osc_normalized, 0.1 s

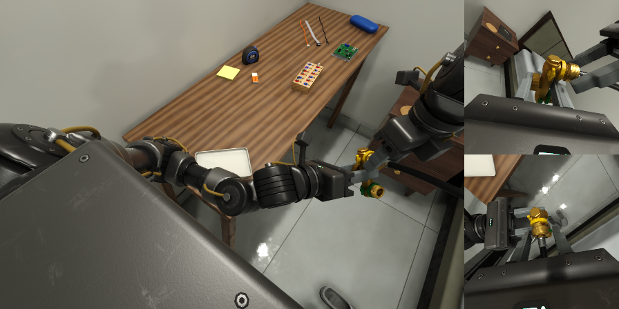R 491 -15 257, 0 10 -100, 85 -52 -6, 43. L 500 0 202, 80 -59 -13, -38 -66 64, 36. Camera 107 47 644, 46 36 -81, 62 -78 0

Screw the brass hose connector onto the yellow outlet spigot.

[-0.004, 0.002, -0.002, 0.022, 0.053, -0.046, 0.92, 0.000, 0.000, 0.000, 0.000, 0.000, 0.000, 1.00]
